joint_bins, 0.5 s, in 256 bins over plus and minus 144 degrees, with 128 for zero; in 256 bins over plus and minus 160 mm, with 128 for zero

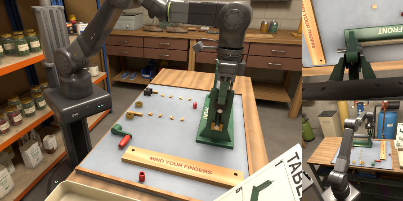R joints -22 58 34 0 89 -9, 729 203 180, 0 0 -100, -52 85 0, 34. Torso joints 470. Base. Camera 1025 -314 468, -68 56 -47, 64 77 -1

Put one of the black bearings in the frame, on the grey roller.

128 128 128 128 128 128 110 128 128 128 128
